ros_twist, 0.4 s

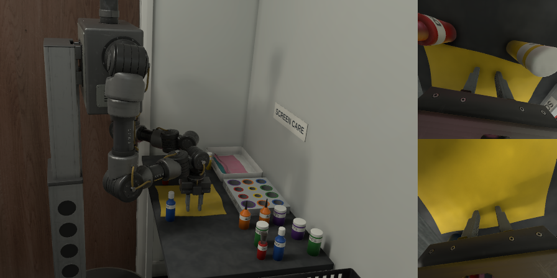R 339 -162 13, 0 0 -100, 99 -14 0, 35. L 362 7 13, 0 0 -100, 99 -14 0, 35. Base. Camera -126 -1437 797, 35 87 -34, 94 -34 7

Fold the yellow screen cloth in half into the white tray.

right_twist: {linear: {x: 0.000, y: 0.000, z: 0.000}, angular: {x: 0.00, y: 0.02, z: 0.00}}
right_gripper: {position: 0.031}
left_twist: {linear: {x: 0.000, y: 0.000, z: -0.003}, angular: {x: 0.00, y: 0.00, z: 0.00}}
left_gripper: {position: 0.031}
cmd_vel: {linear: {x: 0.000, y: 0.000}, angular: {z: 0.000}}
